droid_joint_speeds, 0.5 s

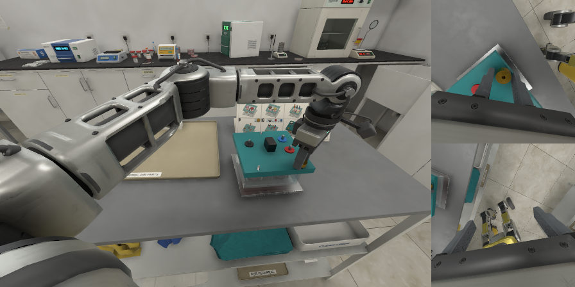R joints 140 57 -100 108 -53 111 -107, 330 -249 360, 0 0 -100, -29 -96 0, 110. L joints 94 7 -91 67 -86 91 -46, 511 1 136, 0 0 -100, -96 27 0, 33. Torso joints 416. Base. Camera 114 43 451, 68 39 -62, 50 -86 0

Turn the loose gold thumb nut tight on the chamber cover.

[0.00, 0.00, 0.00, 0.00, 0.00, 0.00, 0.00, 0.00, 0.02, 0.00, -0.03, 0.00, 0.02, -0.01, 2.09, 0.70, 0.000, 0.000, 0.000, 0.000]
